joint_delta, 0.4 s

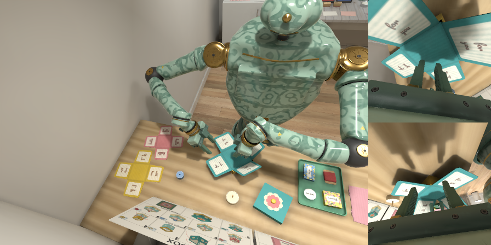R joints 44 72 -53 128 110 -69 -25, 365 -202 70, 2 58 -82, -100 3 -1, 54. L joints 78 11 -86 109 96 -94 34, 367 -85 76, 0 -32 -95, 100 -1 0, 22. Torso joints 281. Base. Camera 804 -59 859, -54 -31 -78, -33 93 -14

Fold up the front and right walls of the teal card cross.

R475536510480537526419500 L481453470438471502496500 B500500500
